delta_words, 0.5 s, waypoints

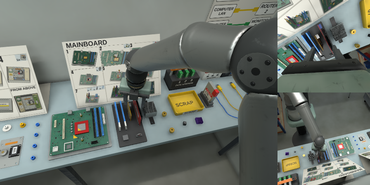R 18 561 398, 0 100 0, 99 0 -15, 60. Base. Camera 668, 5 78 63, 100 -6 0

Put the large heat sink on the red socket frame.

R right 71 down 18 away 25 ccw 22 B500500500
